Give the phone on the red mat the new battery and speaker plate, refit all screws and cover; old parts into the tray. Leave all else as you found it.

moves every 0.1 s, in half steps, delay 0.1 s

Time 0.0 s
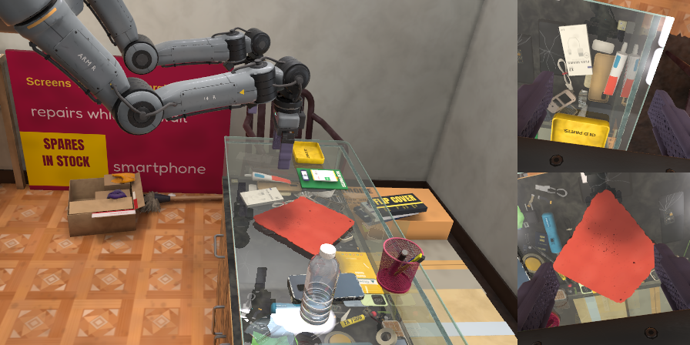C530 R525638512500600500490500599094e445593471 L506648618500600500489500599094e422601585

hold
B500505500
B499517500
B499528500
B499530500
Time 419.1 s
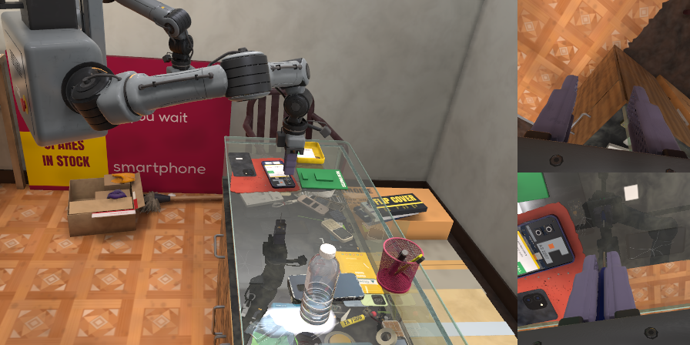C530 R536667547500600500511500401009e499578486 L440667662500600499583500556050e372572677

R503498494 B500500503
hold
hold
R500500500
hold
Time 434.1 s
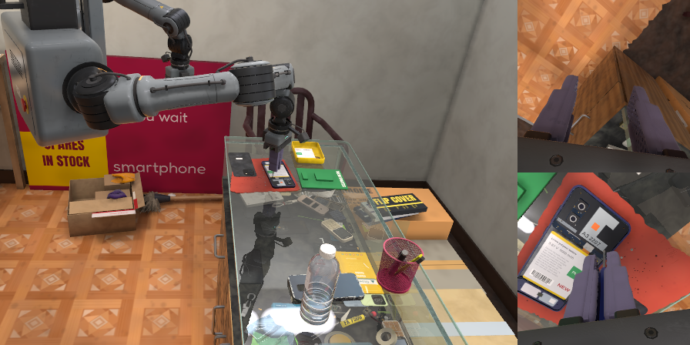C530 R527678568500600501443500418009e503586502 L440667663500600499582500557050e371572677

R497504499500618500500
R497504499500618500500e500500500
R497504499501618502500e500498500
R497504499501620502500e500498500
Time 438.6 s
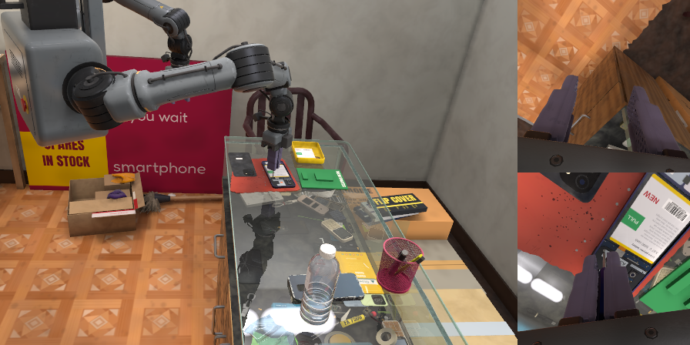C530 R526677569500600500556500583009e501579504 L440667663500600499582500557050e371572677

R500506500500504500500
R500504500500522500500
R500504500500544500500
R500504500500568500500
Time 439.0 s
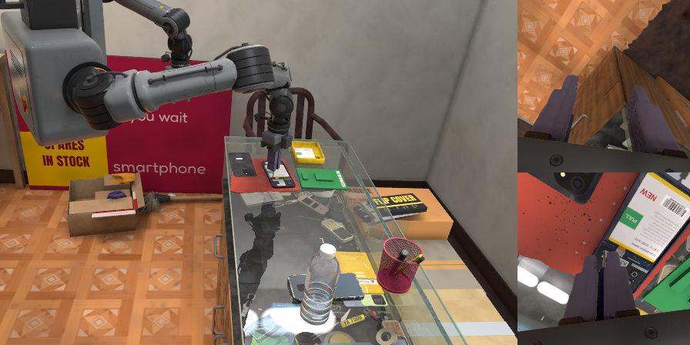C530 R526678569500600500565500576009e501580504 L440667663500600499582500557050e371572677

R502504499500586500500
R502504499500602500500e505518497
R502504499500614500500
R502504499500618500500
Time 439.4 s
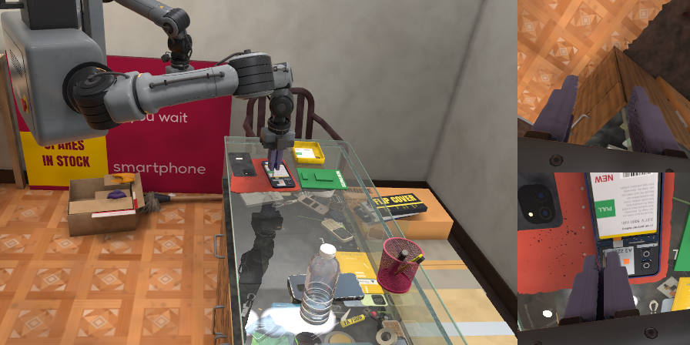C530 R527678569500600500598500518009e502583503 L440667663500600499582500557050e371572677

R502504499500618500500e504518495
R502504499500618500500e500500500
R502504499500620500500
R501504497500620500500e500502500
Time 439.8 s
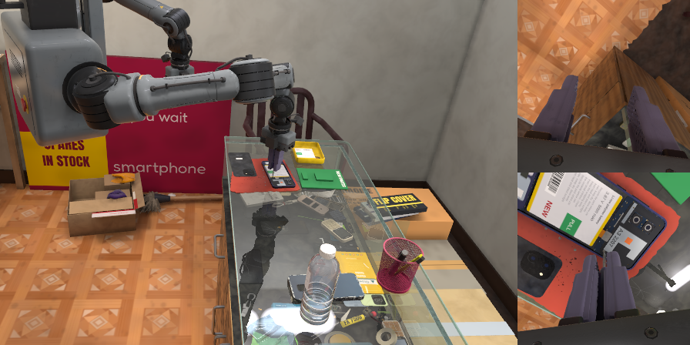C530 R527678569500600500576500434009e503586503 L440667663500600499582500557050e371572677

R501504497500620500500e500500500
R499504498500618500500e499496503
R498504497500618500500
R498504497500618500500e501504497
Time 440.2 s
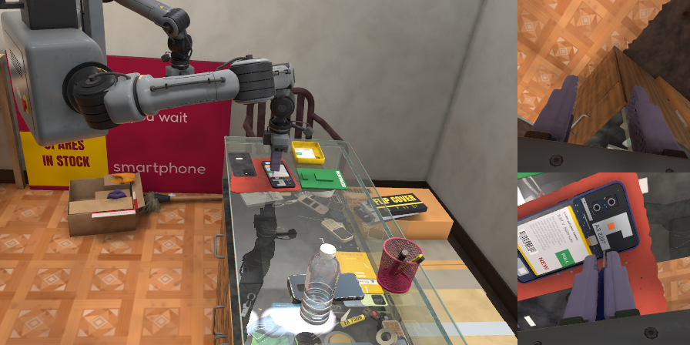C530 R528678568500600500496500400009e503586502 L440667663500600499582500557050e371572677

R498504497500620500500e500498500
R497504499498620501500e499498503
R497504499498618501500e499498503
R497504499500618500500
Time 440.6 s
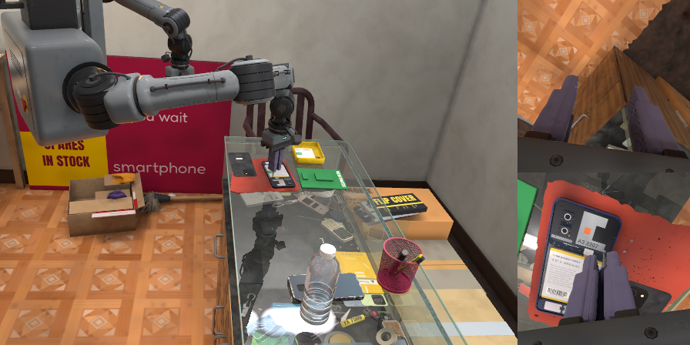C530 R527678568500600500419500442009e503586502 L440667663500600499582500557050e371572677

R497504499500620500500e501502497
R497504499501620502500e500500500
R496504500500618500500e499496498
R497504502500618500500
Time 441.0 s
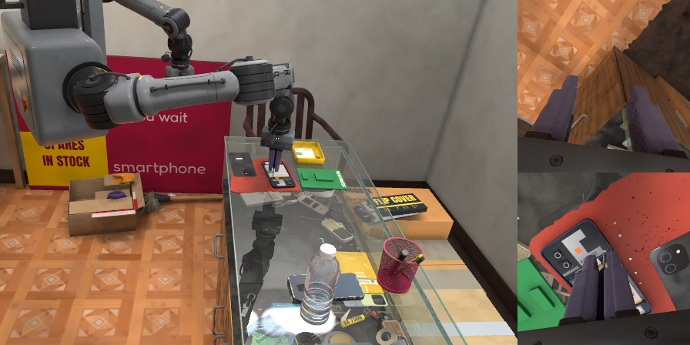C530 R527678568500600500404500527009e503586502 L440667663500600499582500557050e371572677

R498504501500616500500e500500500
R498504501500608500500e499496498
R498504501500592500500
R498504501500554500500
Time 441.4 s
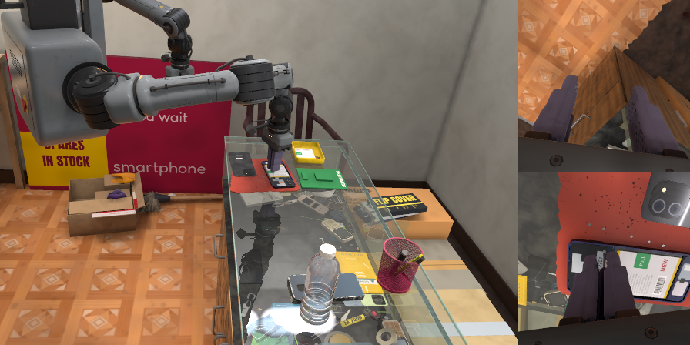C530 R526678568500600500448500586009e503586502 L440667663500600499582500557050e371572677

R500504500500520500500
R500504500
hold
hold
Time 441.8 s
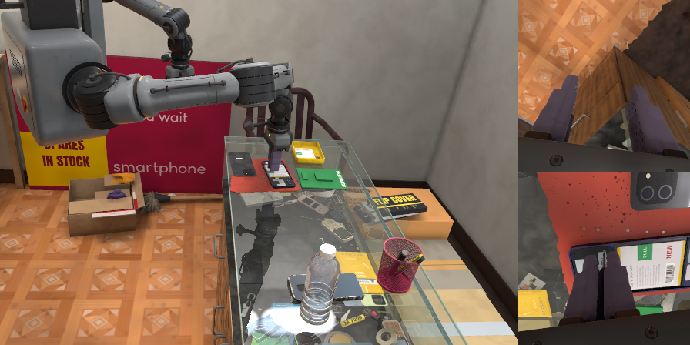C530 R526678568500600500470500595009e503587502 L440667663500600499582500557050e371572677

hold
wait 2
R500498500
R500492500500492500500
R500492500500450500500e496480500
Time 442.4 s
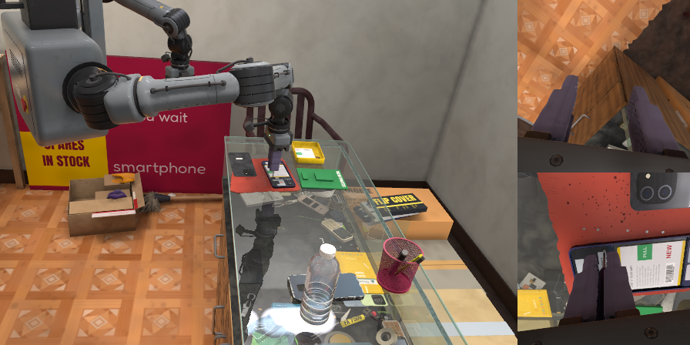C530 R526677568500600500469500595009e503587502 L440667663500600499582500557050e371572677

R502496499500406500500
R502498499500388500500
R502500499500384500500e494478506
R502500499500382500500
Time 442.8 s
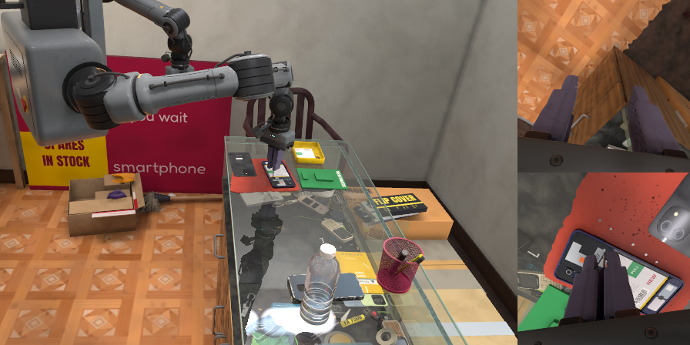C530 R527677568500600500415500553009e503583502 L440667663500600499582500557050e371572677

R502500499500384500500
R503500501500384500500
R503498501500384500500
R503498501500384500500e498496501
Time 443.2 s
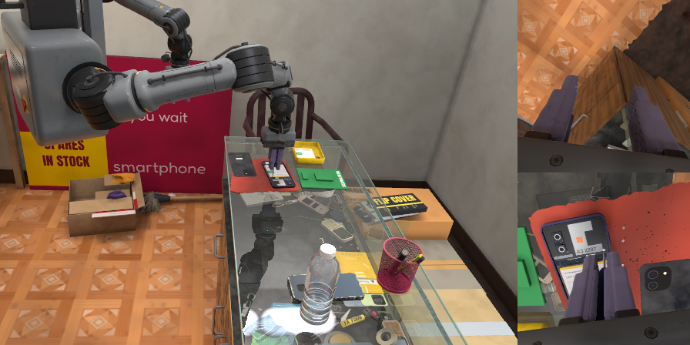C530 R527677568500600500406500466009e501579504 L440667663500600499582500557050e371572677

R503500501500384500500
R501502502500382500500e502504499
R501500502502382499500
R501500502500384500500e502506499
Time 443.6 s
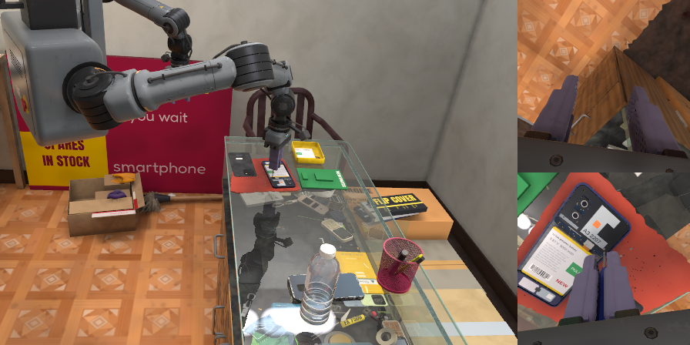C530 R527676568500600500468500405009e501578505 L440667663500600499582500557050e371572677

R499500503499384498500
R499500503500382500500e501504502
R499498503500382500500
R500502500500384500500e500500500
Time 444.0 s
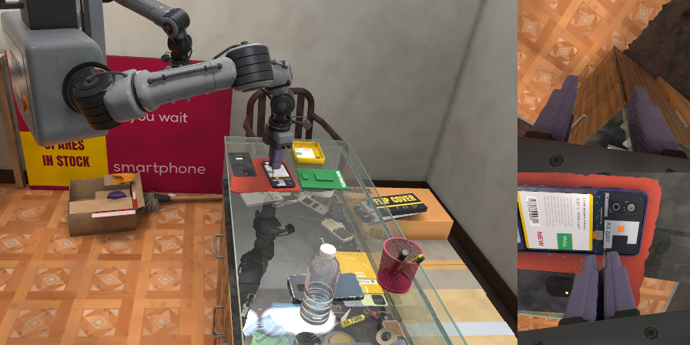C530 R527676569500600500554500416009e501579505 L439667663500600499582500557050e371572677

R498500501500384500500e502506496
R497500499500384500500
R497500502500382500500e500500500
R498500501500382500500
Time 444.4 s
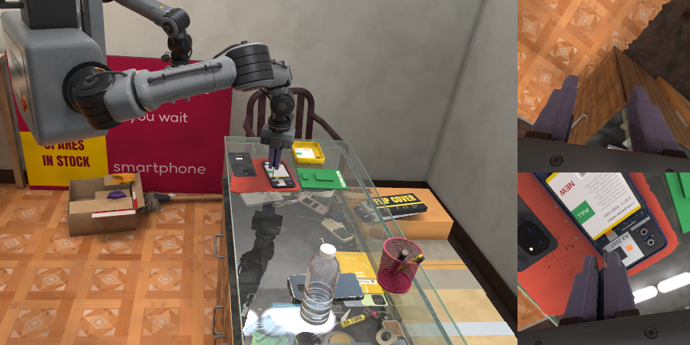C530 R527676569500600500599500490009e501578505 L440667663500600499582500557050e371572677

R499502498500384500500e502506499
R497502499500384500500
R498504497500392500500
R500502500500432500500
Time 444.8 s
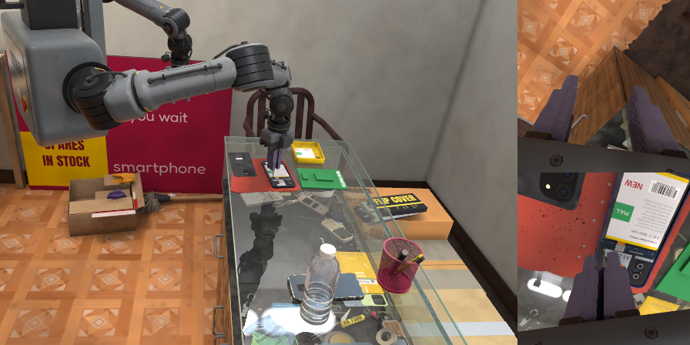C530 R526677569500600500571500571009e501579505 L440667663500600499582500557050e371572677

R500504500500476500500
R500506500
R500506500500504500500
R500504500500522500500
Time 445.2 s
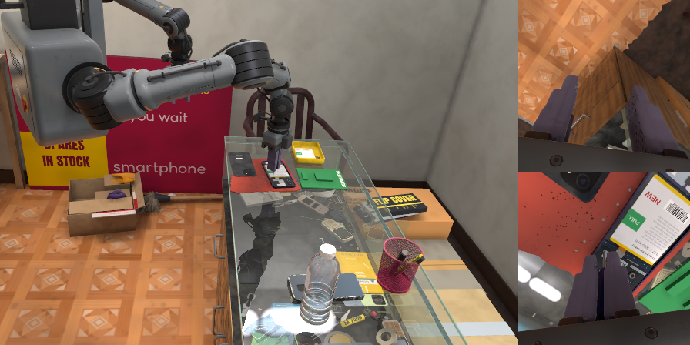C530 R526678569500600500555500583009e501577505 L440667663500600499582500557050e371572677

R500504500500546500500
R500504500500568500500
R500504500500586500500
R502504499500602500500
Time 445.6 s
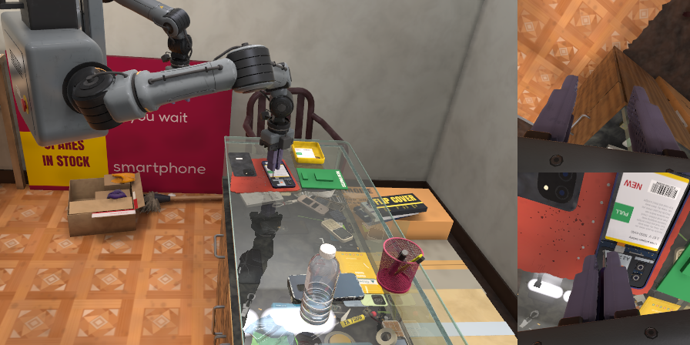C530 R527678569500600500583500555009e501580505 L440667663500600499582500557050e371572677

R502504499500614500500e505518497
R502504499500618500500
R502504499500620500500
R502504499500620500500e505520493
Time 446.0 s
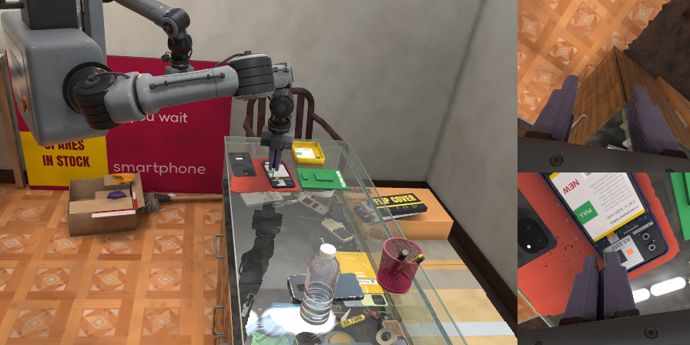C530 R527678569500600500597500474009e503584504 L440667663500600499582500557050e371572677

R501504497500620500500e501504497
R501504497500620500500
R501504497500620500500e501502497
R501504497500618500500e500498496
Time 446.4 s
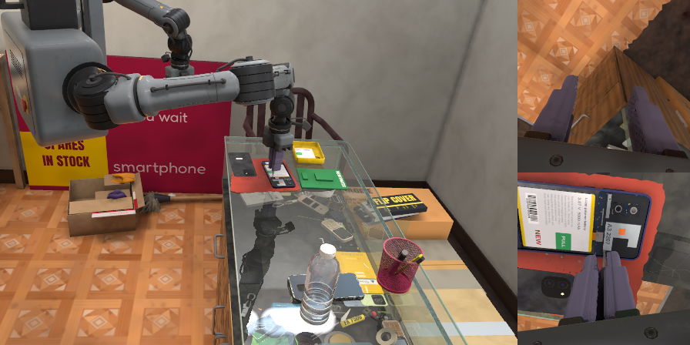C530 R527678568500600500539500408009e503586503 L440667663500600499582500557050e371572677

R499504498500618500500e500500500
R498504497500620500500e500500500
R498504497500618500500e501502497
R499504498500618500500e500500500
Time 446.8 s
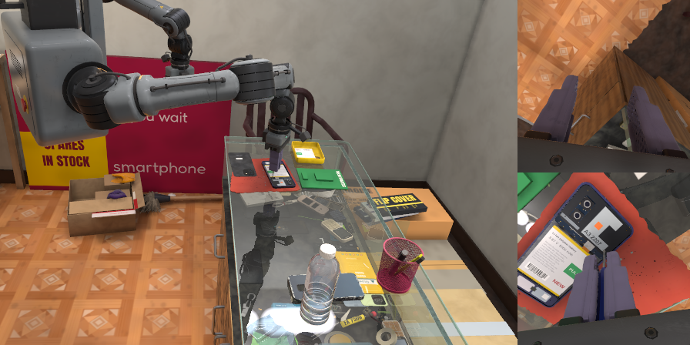C530 R527678568500600500452500412009e503586502 L440667663500600499582500557050e371572677

R497504499500620500500e500502500
R497504499500620500500e500500500
R497504499501620502500
R497504499501620502500e500500500
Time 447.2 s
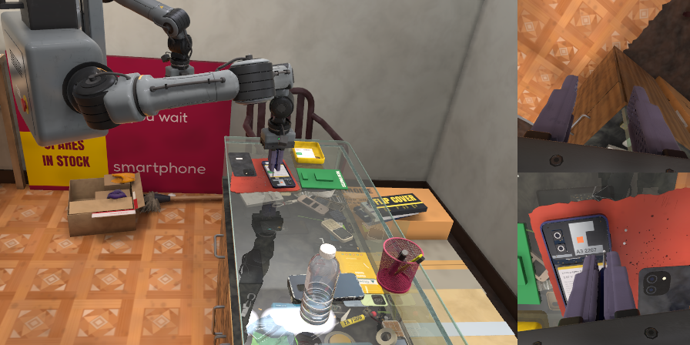C530 R527678568500600500402500483009e503586502 L440667663500600499582500557050e371572677

R497504499500618500500
R498504501500618500500e499498503
R498504501500616500500
R498504501500608500500e503512501
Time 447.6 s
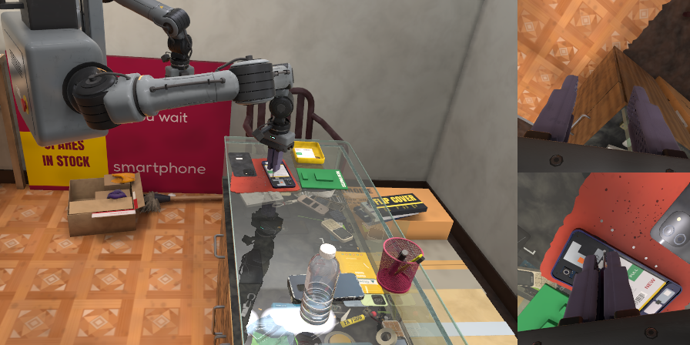C530 R527678568500600500425500566009e503586502 L440667663500600499582500557050e371572677

R498504501500592500500
R498504501500556500500
hold
hold
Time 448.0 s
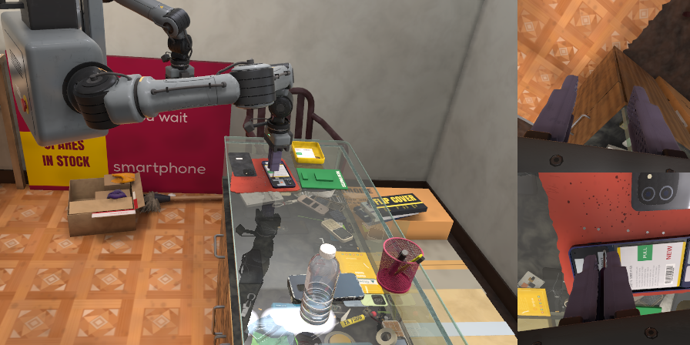C530 R526678568500600500470500595009e504588502 L440667663500600499582500557050e371572677

hold
hold
R500498500
R500492500501494502500
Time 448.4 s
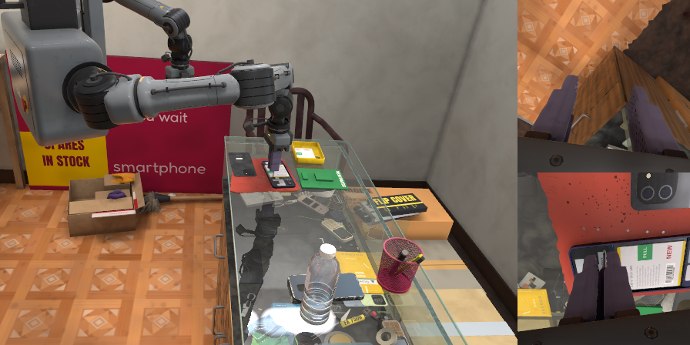C530 R526678568500600500470500595009e504588502 L440667663500600499582500557050e371572677

R500492500501452502500e497486499
R502496499500406500500e495478503
R502498499500386500500
R502498499500384500500
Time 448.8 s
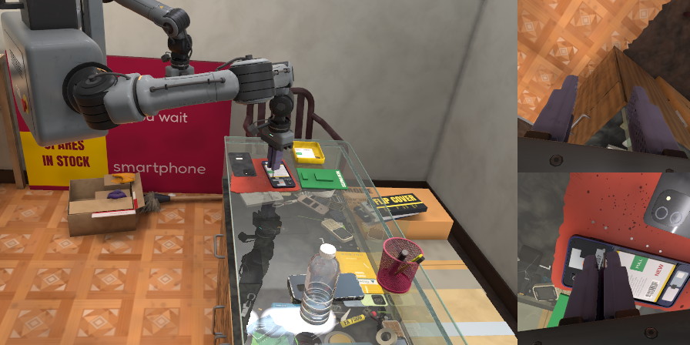C530 R527677568500600500429500570009e503585502 L440667663500600499582500557050e371572677

R502500499500384500500e494476506
R502500499502384499500
R502500499502384499500e492474507
R503500501499384498500
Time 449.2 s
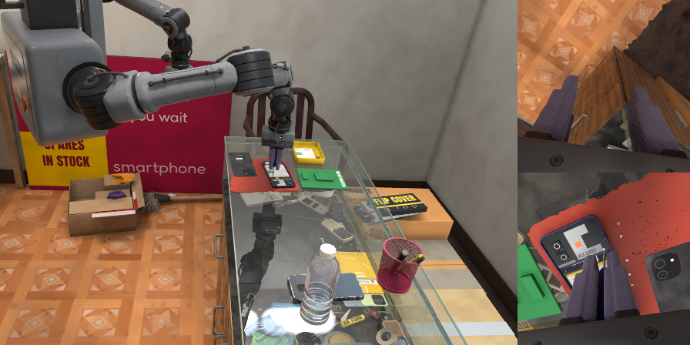C530 R527676568500600501401500489009e502581503 L440667663500600499582500557050e371572677

R504498502499382498500e498494508
R501500502500382500500e502506499
R500500500500384500500
R501500502500384500500e501504502
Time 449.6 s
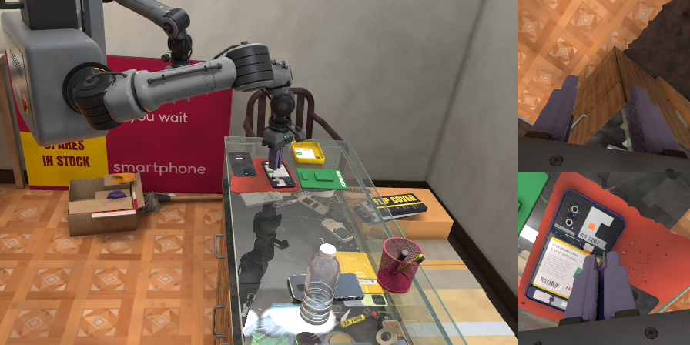C530 R527676568500600500447500415009e501579504 L440667663500600499582500557050e371572677

R502500503500384500500
R501502502500384500500e502504499
R498500501500382500500
R498500501500382500500e500500500
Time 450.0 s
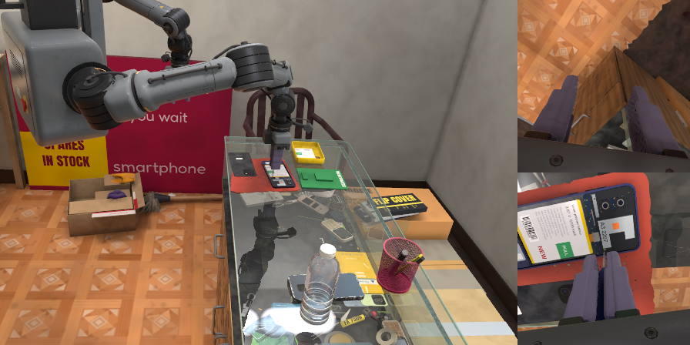C530 R527677568500600500533500406009e501579505 L440667663500600499582500557050e371572677

R499500503500384500500e502506499
R498500501500384500500e502504499
R498500501500382500500e499498498
R498500501500382500500e499498498
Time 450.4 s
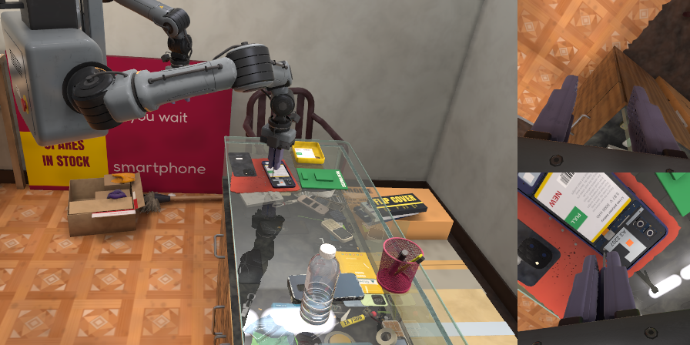C530 R527676569500600500595500468009e501579505 L440667663500600499582500557050e371572677

R497500499500382500500e501502497
R497502499500384500500
R497504499500384500500e501502497
R499502498500390500500
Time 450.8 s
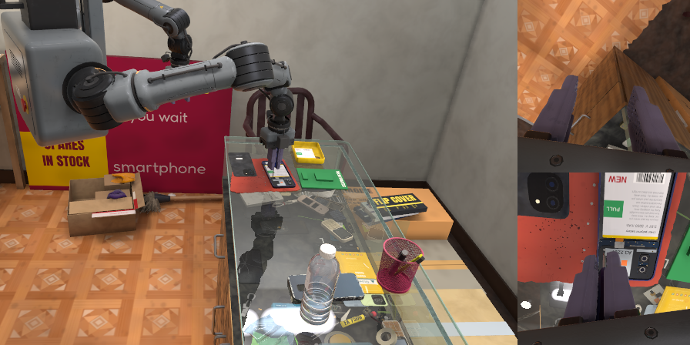C530 R526677569500600500584500554009e501578505 L440667663500600499582500557050e371572677

R499504498500434500500
R500502500500478500500
R500506500
R500506500500504500500
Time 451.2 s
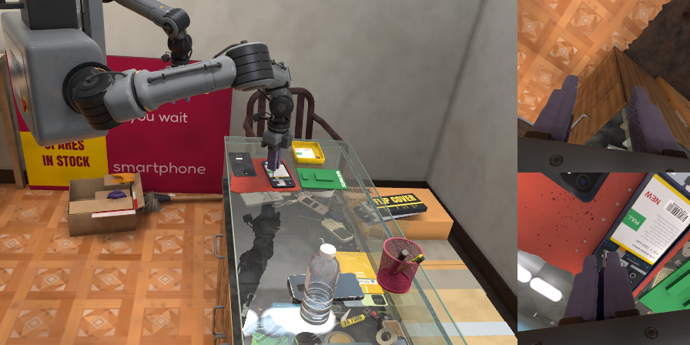C530 R526678569500600500555500583009e501578505 L440667663500600499582500557050e371572677

R501504502500522500500
R501504502500544500500
R500504500500568500500
R500504500500586500500
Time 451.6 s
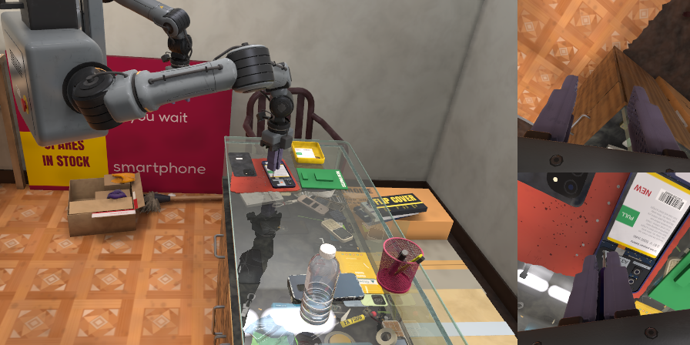C530 R527678569500600500573500568009e501580505 L440667663500600499582500557050e371572677

R502504499500602500500
R502504499500614500500e505518493
R502504499500618500500
R502504499500618500500
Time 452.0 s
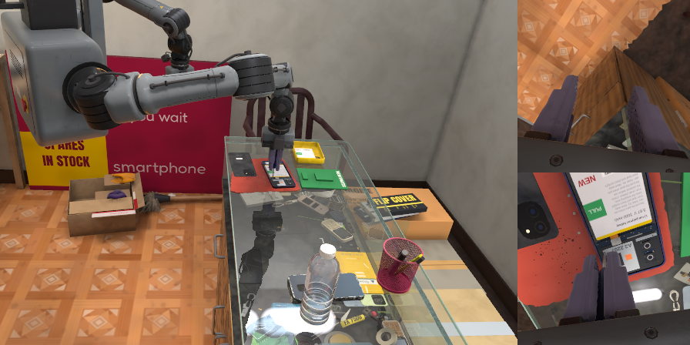C530 R527678569500600500600500496009e503584504 L440667663500600499582500557050e371572677

R501504497500620500500e502508496
R501504497500620500500e501502497
R501504497500620500500e501502497
R501504497500620500500e501504497
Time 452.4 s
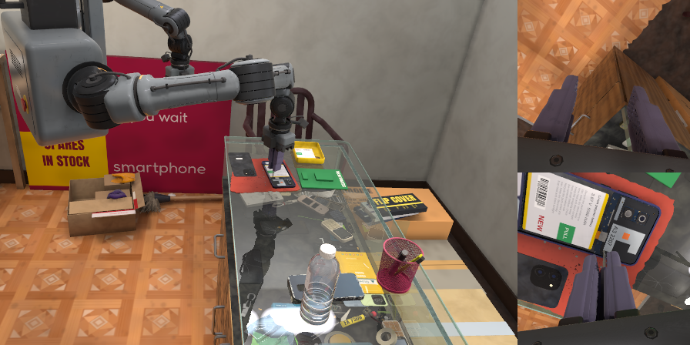C530 R527678569500600500568500426009e503586503 L440667663500600499582500557050e371572677

R499504498500618500500e500500496
R498504497500618500500e499496498
R498504497500618500500
R499504498500618500500e500500500
